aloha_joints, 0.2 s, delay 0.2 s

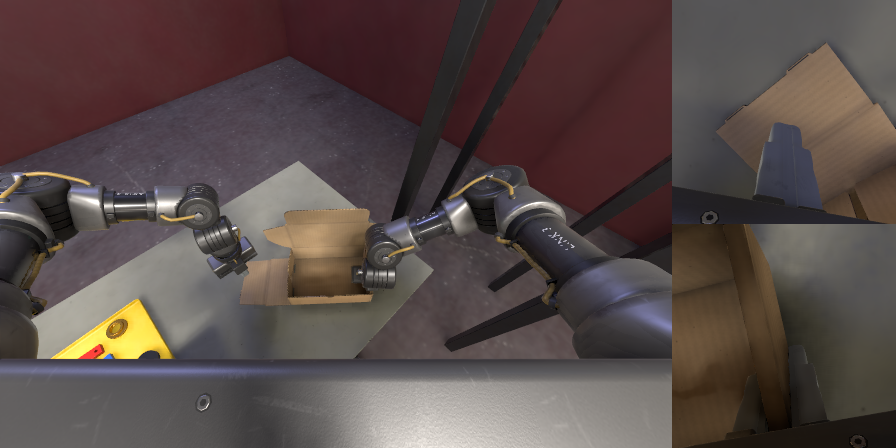R joints 68 10 -123 100 -55 -49 -4, 429 -97 21, 37 1 -93, 3 -100 0, 9. L joints 70 40 -106 107 -66 -22 14, 415 272 75, 0 0 -100, 64 -77 0, 0. Torso joints 881. Base. Head 0 56. Camera 118 0 765, 56 0 -83, 0 -100 0
[1.226, 0.694, -1.853, 1.864, -1.155, -0.392, 0.252, 0.00, 1.187, 0.168, -2.142, 1.740, -0.967, -0.851, -0.077, 0.09, 0.881, 0.000, 0.000, 0.000, 0.000, 0.977]

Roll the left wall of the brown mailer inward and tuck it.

[1.214, 0.726, -1.893, 1.817, -1.080, -0.387, -0.175, 0.00, 1.167, 0.162, -2.166, 1.722, -0.924, -0.920, -0.091, 0.08, 0.880, 0.000, 0.000, 0.000, -0.001, 0.977]
